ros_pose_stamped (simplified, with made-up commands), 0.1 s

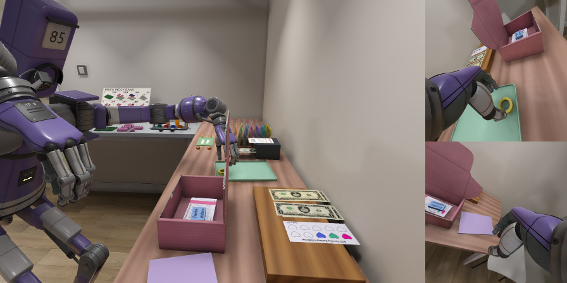R 556 -226 1000, 0 0 -100, 100 0 0, 30, tips 15 25 124, 21 69 125, 4 69 125, -12 70 122. L 625 352 843, 0 0 -100, -71 71 0, 54, tips 15 -12 125, 21 -81 125, 4 -81 125, -13 -82 122. Base. Camera 876 -445 1170, -33 90 -29, 94 35 0
right_pose: {position: {x: 0.5562, y: -0.2255, z: 1.0001}, orientation: {x: -0.707, y: -0.707, z: 0.000, w: 0.000}}
right_gripper: {position: 0.0296}
right_thumb: {thumb_x: 0.0146, thumb_y: 0.0246, thumb_z: 0.1245}
right_index: {index_x: 0.0210, index_y: 0.0691, index_z: 0.1251}
right_middle: {middle_x: 0.0041, middle_y: 0.0694, middle_z: 0.1249}
right_ring: {ring_x: -0.0124, ring_y: 0.0702, ring_z: 0.1217}
left_pose: {position: {x: 0.6249, y: 0.3519, z: 0.8426}, orientation: {x: 0.383, y: -0.924, z: 0.001, w: 0.003}}
left_gripper: {position: 0.0543}
left_thumb: {thumb_x: 0.0150, thumb_y: -0.0120, thumb_z: 0.1245}
left_index: {index_x: 0.0212, index_y: -0.0813, index_z: 0.1254}
left_middle: {middle_x: 0.0035, middle_y: -0.0813, middle_z: 0.1253}
left_ring: {ring_x: -0.0129, ring_y: -0.0822, ring_z: 0.1217}
base: {forward: 0.0000, left: 0.0000, turn_left: 0.000}

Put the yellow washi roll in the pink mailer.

right_pose: {position: {x: 0.5562, y: -0.2254, z: 1.0001}, orientation: {x: -0.707, y: -0.707, z: 0.000, w: 0.000}}
right_gripper: {position: 0.0298}
right_thumb: {thumb_x: 0.0147, thumb_y: 0.0243, thumb_z: 0.1245}
right_index: {index_x: 0.0209, index_y: 0.0691, index_z: 0.1251}
right_middle: {middle_x: 0.0041, middle_y: 0.0695, middle_z: 0.1249}
right_ring: {ring_x: -0.0125, ring_y: 0.0705, ring_z: 0.1218}
left_pose: {position: {x: 0.6257, y: 0.3528, z: 0.8412}, orientation: {x: 0.380, y: -0.925, z: 0.000, w: 0.000}}
left_gripper: {position: 0.0547}
left_thumb: {thumb_x: 0.0151, thumb_y: -0.0117, thumb_z: 0.1246}
left_index: {index_x: 0.0212, index_y: -0.0815, index_z: 0.1254}
left_middle: {middle_x: 0.0036, middle_y: -0.0814, middle_z: 0.1253}
left_ring: {ring_x: -0.0128, ring_y: -0.0823, ring_z: 0.1217}
base: {forward: -0.0001, left: 0.0002, turn_left: 0.000}
